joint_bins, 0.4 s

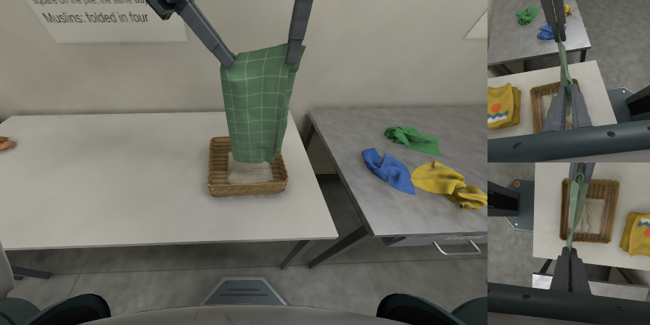R joints 139 23 -111 87 -42 94 -32, 539 -105 455, -6 4 -100, 100 -1 -7, 2. L joints 118 38 -87 97 137 -72 -27, 539 33 450, -7 -64 -76, -100 4 6, 10. Torso joints 654. Base. Head 0 49. Camera 134 -2 576, 66 0 -75, 0 -100 0

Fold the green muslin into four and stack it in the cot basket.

128 129 128 129 128 128 128 2 128 127 128 128 128 128 128 1 128 128 128 128 128 128
